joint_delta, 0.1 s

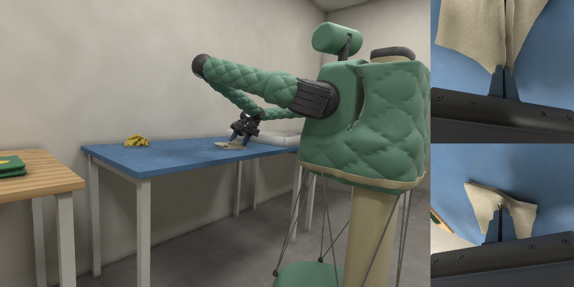R joints 87 48 -96 109 104 -49 -114, 743 -70 835, 4 62 -79, -21 -76 -61, 3. L joints 109 13 -116 116 -92 82 -93, 620 -56 828, 21 30 -93, -19 -92 -34, 2. Torso joints 545. Base. Camera -354 1129 1040, 72 -68 -14, -69 -73 4

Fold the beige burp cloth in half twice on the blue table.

R498506501503501499497503 L499500499502499500502502 B500500500
